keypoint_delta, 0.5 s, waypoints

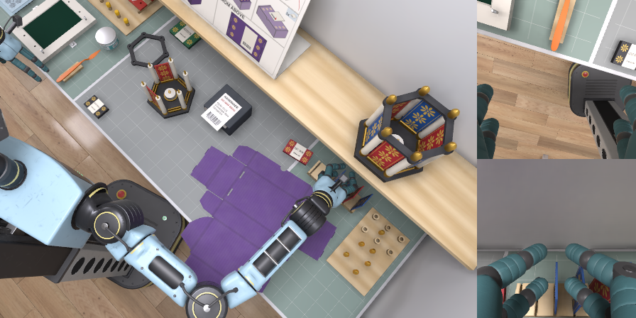R 296 987 239, 58 53 61, 72 0 -69, 16, tips 19 -16 131, 19 16 131, -19 16 131, -19 -16 131. L -650 964 578, 0 100 0, 88 0 -47, 112, tips 19 66 131, 19 -66 131, -19 -66 131, -19 66 131. Base. Camera 1154, 0 96 28, 100 0 0

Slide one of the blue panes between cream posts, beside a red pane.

R506528510499501502505501495t500499500i500501500m500500500r500500500 L500500500 B500500500
